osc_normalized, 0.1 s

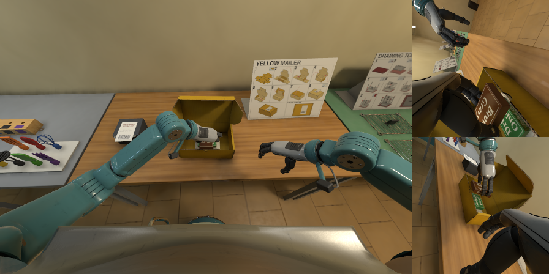R 338 -240 134, 0 1 -100, 70 71 1, 71, tips 15 4 125, 21 90 125, 4 89 126. L 458 -5 114, 50 0 -87, 1 100 0, 53, tips 16 -11 125, 21 -78 125, 4 -79 125. Base. Head 0 55. Camera 127 0 592, 58 0 -82, 0 -100 0

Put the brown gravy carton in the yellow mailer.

[0.000, 0.000, 0.000, 0.000, 0.000, 0.000, -0.49, 0.000, 0.000, 0.000, 0.000, 0.000, 0.000, 0.000, 0.000, 0.000, 0.068, -0.001, -0.071, 0.000, 0.000, 0.000, 0.21, 0.000, 0.000, 0.000, 0.000, 0.000, 0.000, 0.000, 0.000, 0.000, 0.000, 0.000, 0.000, 0.000, 0.000]
